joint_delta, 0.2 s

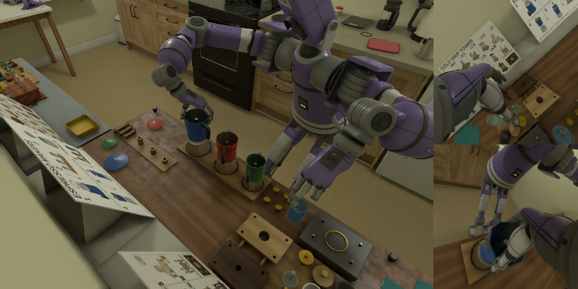R joints 131 48 -110 90 133 -91 -106, 442 -201 182, 2 -3 -100, -80 60 -3, 96, tips 15 -11 123, 20 105 124, 4 97 126, -12 95 122. L joints 135 84 -85 120 82 -79 36, 459 340 302, 0 0 -100, -100 0 0, 93, tips 15 7 125, 24 -101 125, 6 -101 125, -10 -40 66. Torso joints 415. Base. Camera 865 512 832, -42 -58 -70, -81 59 0

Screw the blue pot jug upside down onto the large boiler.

R501561505551499605662487t500519504i499490503m500489500r500499500 L500499500499500500500501t500500500i500500500m500500500r500500500 B500500500
